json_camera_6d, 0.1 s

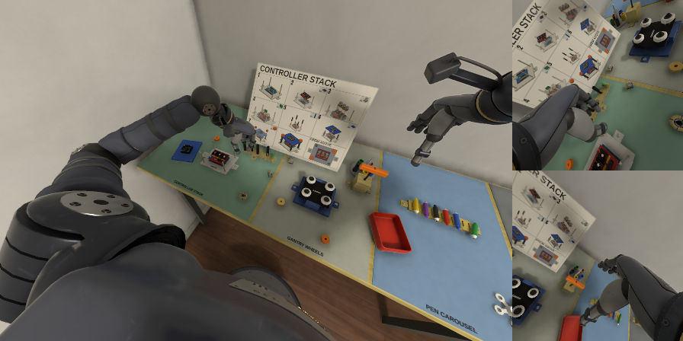R 356 -62 380, 0 60 80, 45 -71 53, 96, tips 15 -12 123, 21 106 124, 4 106 125, -13 107 122, -28 104 102. L -44 -76 613, -8 63 77, -88 33 -36, 13, tips 15 -27 124, 15 -66 125, 6 -43 74, -10 -40 66, -22 -39 59. Head 27 53. Camera 1361, 0 -60 -80
{"right": {"position": [0.356, -0.062, 0.380], "rotation": [-0.891, -0.363, 0.272, 0.454, -0.715, 0.532], "gripper": 0.096, "thumb": [0.015, -0.012, 0.123], "index": [0.021, 0.106, 0.124], "middle": [0.004, 0.106, 0.125], "ring": [-0.013, 0.107, 0.122], "little": [-0.028, 0.104, 0.102]}, "left": {"position": [-0.044, -0.076, 0.613], "rotation": [0.477, 0.704, -0.526, -0.875, 0.326, -0.357], "gripper": 0.013, "thumb": [0.015, -0.027, 0.124], "index": [0.015, -0.066, 0.125], "middle": [0.006, -0.043, 0.074], "ring": [-0.010, -0.040, 0.066], "little": [-0.022, -0.039, 0.059]}, "head": [0.471, 0.931]}

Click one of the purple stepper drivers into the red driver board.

{"right": {"position": [0.356, -0.062, 0.380], "rotation": [-0.891, -0.364, 0.271, 0.454, -0.715, 0.532], "gripper": 0.096, "thumb": [0.015, -0.012, 0.123], "index": [0.021, 0.106, 0.124], "middle": [0.004, 0.106, 0.125], "ring": [-0.013, 0.107, 0.122], "little": [-0.028, 0.104, 0.102]}, "left": {"position": [0.011, -0.075, 0.617], "rotation": [0.250, 0.778, -0.576, -0.960, 0.123, -0.250], "gripper": 0.013, "thumb": [0.015, -0.026, 0.124], "index": [0.015, -0.067, 0.126], "middle": [0.006, -0.043, 0.074], "ring": [-0.010, -0.040, 0.066], "little": [-0.021, -0.039, 0.059]}, "head": [0.470, 0.931]}
